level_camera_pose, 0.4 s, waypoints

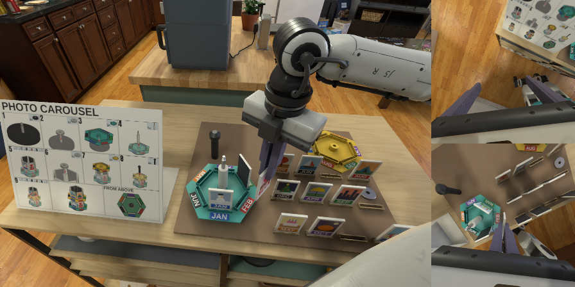R 112 363 289, 0 100 -1, 75 -1 -67, 5. L -472 175 58, 0 100 0, 90 0 44, 128. Base. Head -26 44. Camera 1350, 0 69 72, 100 0 0
R528591322500600499575499433005 L382544264500600500590500544128 B500500500 E500500

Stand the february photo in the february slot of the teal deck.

R517600326500600500580501440000
